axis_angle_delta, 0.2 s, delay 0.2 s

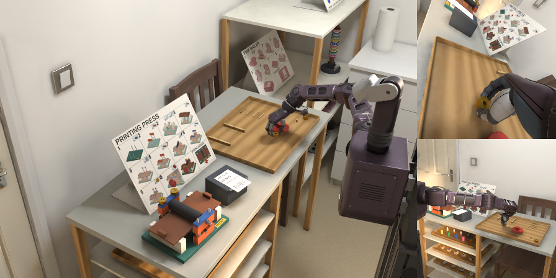R 413 -532 54, 1 0 -100, 85 52 0, 20, tips 13 22 104, 20 55 105, 5 55 105, -8 33 49, -18 33 44. Base. Camera 170 1191 1153, 25 -80 -55, -95 -30 0

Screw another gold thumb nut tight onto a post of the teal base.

position: 2.0 10.4 2.0; rotation: 0.10 -0.03 0.99 5.3; gripper: 0.6; thumb: 0.1 1.4 -0.4; index: -0.1 -0.5 -0.1; middle: 0.0 -0.8 -0.3; ring: 0.0 0.1 -0.1; little: 0.0 0.1 -0.1
base: 0.0 0.0 0.0
